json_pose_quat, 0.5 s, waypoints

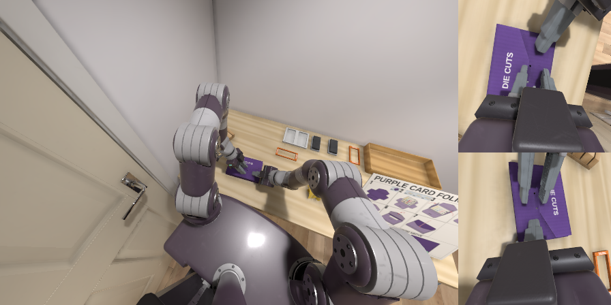R 368 122 819, 9 70 -71, 89 27 37, 0. L 355 187 824, 13 -54 -83, -96 -29 4, 30. Base. Camera -2 40 1582, 45 30 -84, 56 -83 0
{"right": {"position": [0.368, 0.122, 0.819], "rotation": [0.162, -0.497, -0.781, -0.343], "gripper": 0.000}, "left": {"position": [0.355, 0.187, 0.824], "rotation": [0.190, 0.771, -0.566, 0.222], "gripper": 0.030}, "base": [0.000, 0.000, 0.000]}

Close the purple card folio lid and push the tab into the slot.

{"right": {"position": [0.367, 0.122, 0.815], "rotation": [0.161, -0.498, -0.782, -0.340]}, "left": {"position": [0.357, 0.188, 0.827], "rotation": [0.209, 0.774, -0.560, 0.209]}}
